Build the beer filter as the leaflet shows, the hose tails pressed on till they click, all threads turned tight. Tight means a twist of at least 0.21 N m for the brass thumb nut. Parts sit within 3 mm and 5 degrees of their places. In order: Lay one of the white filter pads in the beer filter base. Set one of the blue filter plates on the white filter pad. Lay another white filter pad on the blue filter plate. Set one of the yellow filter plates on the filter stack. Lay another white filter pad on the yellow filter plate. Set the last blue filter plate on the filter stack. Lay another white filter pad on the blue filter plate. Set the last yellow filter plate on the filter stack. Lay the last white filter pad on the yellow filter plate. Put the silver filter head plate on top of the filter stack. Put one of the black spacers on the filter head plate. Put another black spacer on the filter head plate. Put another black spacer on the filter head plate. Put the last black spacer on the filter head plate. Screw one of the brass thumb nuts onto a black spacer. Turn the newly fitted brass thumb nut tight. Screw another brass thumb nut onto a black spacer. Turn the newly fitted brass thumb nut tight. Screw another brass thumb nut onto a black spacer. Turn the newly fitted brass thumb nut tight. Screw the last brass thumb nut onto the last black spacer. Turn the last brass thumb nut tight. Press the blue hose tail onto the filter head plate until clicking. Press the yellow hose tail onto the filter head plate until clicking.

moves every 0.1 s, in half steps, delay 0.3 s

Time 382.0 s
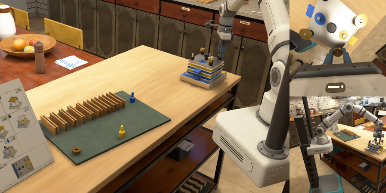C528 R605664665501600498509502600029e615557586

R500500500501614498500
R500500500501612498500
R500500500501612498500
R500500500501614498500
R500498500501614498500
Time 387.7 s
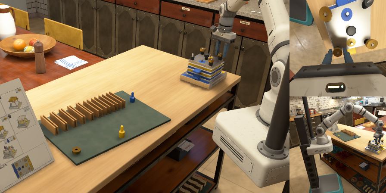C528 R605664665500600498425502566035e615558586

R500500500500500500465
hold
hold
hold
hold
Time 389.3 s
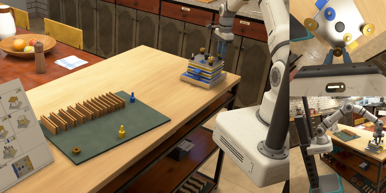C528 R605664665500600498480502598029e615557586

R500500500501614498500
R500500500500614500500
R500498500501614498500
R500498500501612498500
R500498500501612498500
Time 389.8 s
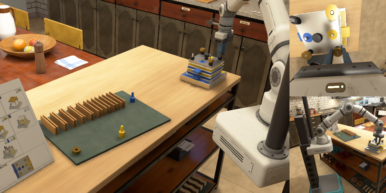C528 R605664665501600498570501571028e615557586

R500498500501614498500
R500498500501614498500
R500498500501614498500
R500498500501612498500
R500498500499612497500
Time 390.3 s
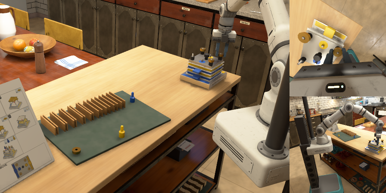C528 R605664665500600498598500481028e615557586

R500498500499612497500
R500498500499614497500
R500498500499606497500
R500498500501570498500
hold
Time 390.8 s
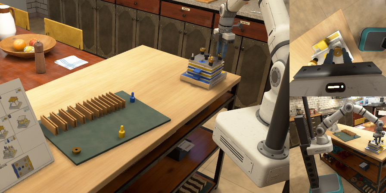C528 R605665665500600498539499408028e615557586

R500498500500506500500
hold
hold
R500498500500522500500
R500498500500544500500
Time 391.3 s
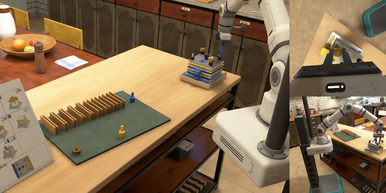C528 R605665665500600499499499400028e615557586

R500498500500556500500
R500498500500558500500
R500498500500558500500
R501498498501554498500
R501498498501534498500
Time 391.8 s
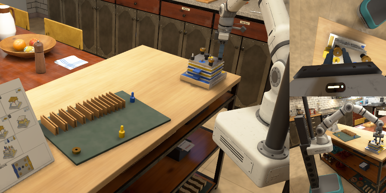C528 R605665665500600498471499404028e615557586

R501498498500516500500
R501498498500504500500
hold
hold
R501498498500528500500
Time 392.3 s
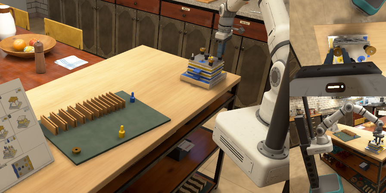C528 R605664665500600499443499418027e615557586

R501498498500556500500
R501498498500572500500
R501498498500568500500
R501498498500546500500
hold
hold
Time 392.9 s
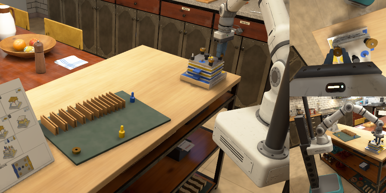C528 R605665665500600499421499438027e615557586

R500498500500504500500
hold
hold
R500498500500502500510
R500498500500502500509
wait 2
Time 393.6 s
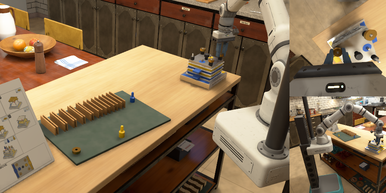C528 R605665665500600499411499455027e615557586

R501492498
R501478498
R498462496500500500507
R493450493501496498500
R476448478500488496500
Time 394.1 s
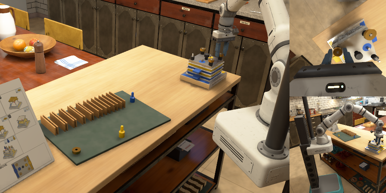C528 R605664665500600499411499455036e615557586

R453458458502478494500
R433472441503468492500
R423484432503462492500
R419492427500460493500
R416500423500460493500
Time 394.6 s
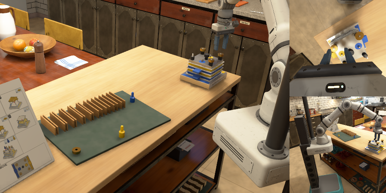C528 R601653661503600499414502448043e613550580

R416504423502460494500
R417506421502460494500
R419506422500462496500
R417508421500462496500
R417510421500462496500
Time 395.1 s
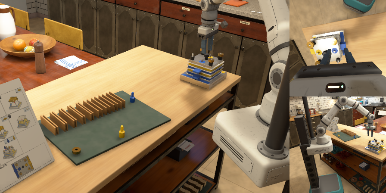C528 R580652643509600503437508423043e602540568

R418510420500460496500
R418510420499460497500
R418510420498462499500
R420510421500462500500
R421512419500462500500
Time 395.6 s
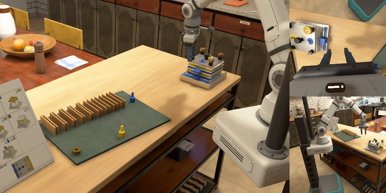C528 R560654623511599508467511406043e592536557

R421512416498462499500
R420514418498462499500
R421514416498462499500
R422514417498464499500
R421514416498464499500
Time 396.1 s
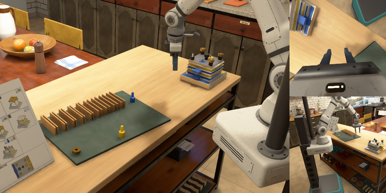C528 R540656603509599511500511401043e582534547

R421516416497464498500
R424516414497462498500
R424516414497464498500
R424516414497464501500
R426518412496464500500
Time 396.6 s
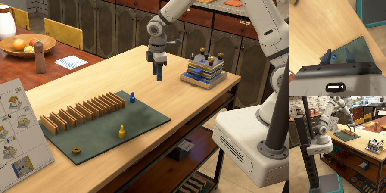C528 R520660582507599513532510406043e572536538

R428520412496464500500
R426518412496464500500
R428520412496464500500
R429520410496466500500
R429520410496466500500
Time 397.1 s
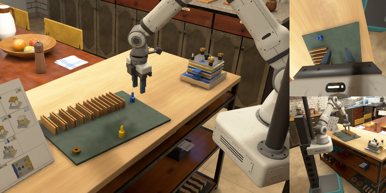C528 R501665560505599512561507421043e561541529

R429522410496466500500
R432524409496466500500
R432524409496466500500
R432522409496466500500
R433524408494468498500
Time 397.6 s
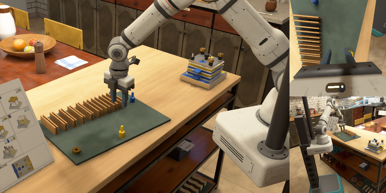C528 R483670537503599510582503443043e550549518

R433526408493468500500
R433528408493468500500
R438528408493468500500
R441526410492470502500
R450522426493474503500
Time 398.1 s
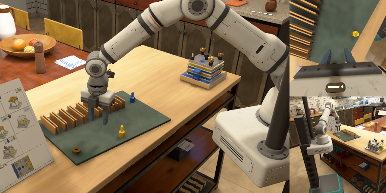C528 R466676514502600506595500468043e540561508

R465516447494482501500
R481510471497490501500
hold
R499500497499498502500
hold
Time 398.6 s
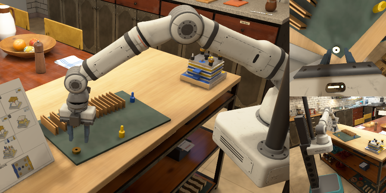C528 R453683494500600501600500492043e533576499

hold
hold
R499504502500498500500
R499508502500492500500
R498518499500484500500
R498524499500480500500
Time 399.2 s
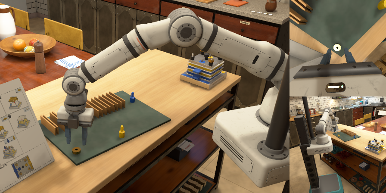C528 R452683493500600500600500494043e532577498

R498530499500480500500
R497530501500482500500
R498528499500488500500
R498524499
R501516498
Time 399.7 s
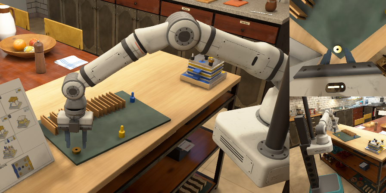C528 R451688493500600500600500507043e531580498

R500506500
hold
R500498500500500500460
R500500500500500500460
R500500500500500500460
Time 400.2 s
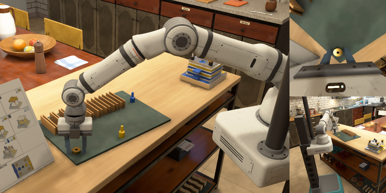C528 R451693492500600500599500512043e530583498

R500500500500500500462
hold
hold
hold
hold
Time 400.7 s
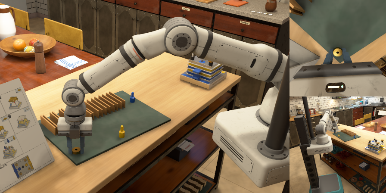C528 R451693492500600500599500512029e530584498

R500484500
R502466504500498500500
R505446518501490498500
R513438535502478497500
R519438555503468495500
R524446570503462495500
R528456579504460493500
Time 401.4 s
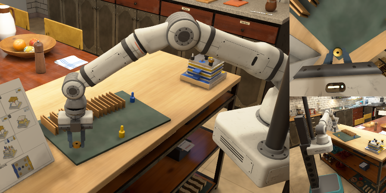C528 R452686494501600500599499516029e531580499

R530460583504458493500
R532464584503458492500
R533466585501460491500
R536470589500460493500
R535470591497460493500
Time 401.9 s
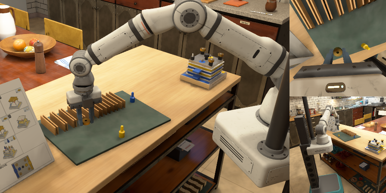C528 R458673513505600504587494548029e536568507

R539470591497458493500
R539472591497458493500
R542474591496458495500
R544474592494460494500
R548476592493460496500
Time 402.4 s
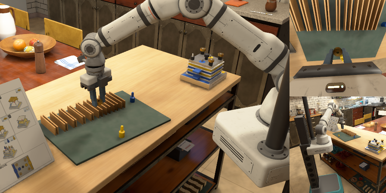C528 R467666535509600504564491576029e541561518

R548478592492460497500
R552478593492460497500
R554478594492458497500
R555480592491458499500
R558482591490460501500
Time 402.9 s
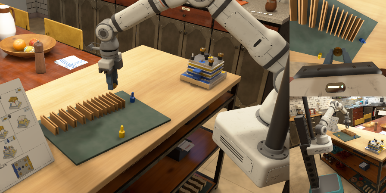C528 R478660559511599501533495594029e548555530

R561482591492460502500
R562484592492460502500
R565486591492458502500
R568486591492458505500
R572486588494460506500
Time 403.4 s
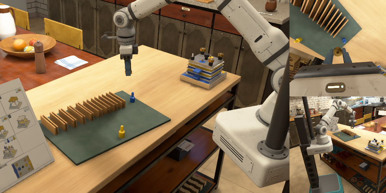C528 R493655582511599497498503600029e557551542

R574488588494460506500
R576492586495458504500
R577492587495458504500
R578492585497460505500
R581492585498460506500
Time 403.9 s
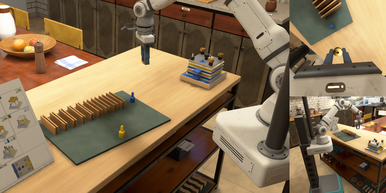C528 R510652605508599493463509593029e567549553

R582494583500460504500
R585494583501460506500
R586496581501460506500
R589496580502462504500
R587498579505464503500
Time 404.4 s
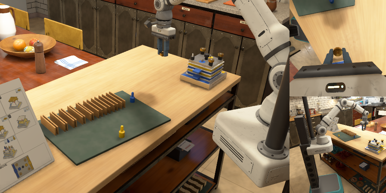C528 R531651626506600493433509574029e577549563

R588502578505464503500
R588504578505464503500
R588510578505466503500
R579520569505470503500
R566530556503476502500
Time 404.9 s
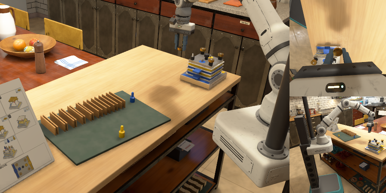C528 R553651646503600497413504549029e589550572

R541534536502484501500
R518532516
R503520502
hold
hold
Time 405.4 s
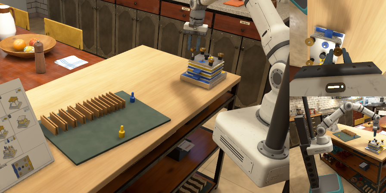C528 R569657660501600499404501529029e597556581

hold
R500500500
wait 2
R500500500
R502504501498500499500
R502506501
R502510501
R500510500
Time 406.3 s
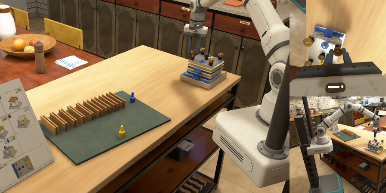C528 R569659660501600499404501529029e597557582

R501510498
R500510500
R500508500
R500508500
hold
